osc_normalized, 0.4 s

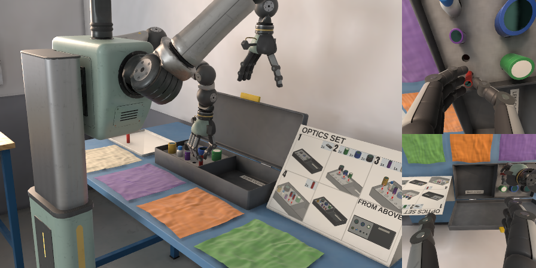R 502 -249 409, 0 0 -100, 0 100 0, 126, tips 0 -75 145, 23 74 147, 0 74 147, -23 74 147. L 443 -32 89, -7 3 -100, 94 -34 -7, 11, tips 0 14 144, 23 -11 145, 0 -15 147, -23 -12 145. Base. Camera -597 -1107 647, 66 69 -30, 73 -69 2

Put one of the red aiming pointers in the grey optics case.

[0.000, 0.000, 0.000, 0.000, 0.000, 0.000, -1.00, 0.000, 0.000, 0.000, 0.000, 0.000, 0.000, 0.000, 0.000, 0.000, 0.000, 0.000, 0.000, -0.001, -0.003, -0.060, 0.000, 0.000, 0.000, 1.00, 0.000, 0.000, 0.000, 0.000, 0.000, 0.000, 0.000, 0.000, 0.000, 0.000, 0.000, 0.000, 0.000, 0.000, 0.000]
